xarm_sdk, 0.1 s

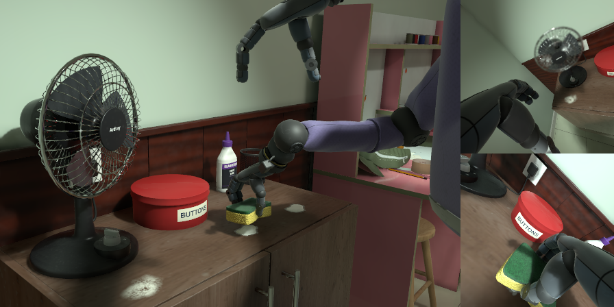R 474 -406 858, -1 0 -100, 72 -70 -1, 42, tips 17 8 106, 26 66 107, 7 66 107. L 471 -80 1184, 0 0 -100, -100 0 0, 83, tips 17 11 104, 26 -92 107, 7 -92 107. Camera 573 556 1225, -6 -97 -24, -100 5 2
right.set_servo_cartesian([474.1, -406.1, 857.8, -179.3, 0.3, 45.7])
right.set_gripper_position(435)
right.move_thumb(16.8, 8.2, 105.8)
right.move_index(26.3, 66.1, 106.8)
right.move_middle(7.2, 66.1, 106.8)
left.set_servo_cartesian([470.6, -79.5, 1183.6, 179.9, 0.1, -90.0])
left.set_gripper_position(850)
left.move_thumb(16.7, 10.8, 104.2)
left.move_index(26.3, -91.8, 106.6)
left.move_middle(7.2, -91.8, 106.6)

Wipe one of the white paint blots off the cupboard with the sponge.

right.set_servo_cartesian([474.3, -405.6, 858.0, -179.3, 0.3, 45.7])
right.set_gripper_position(281)
right.move_thumb(16.8, 14.2, 104.8)
right.move_index(26.3, 62.1, 105.8)
right.move_middle(7.2, 63.4, 106.4)
left.set_servo_cartesian([470.6, -79.6, 1183.7, 179.9, 0.1, -90.0])
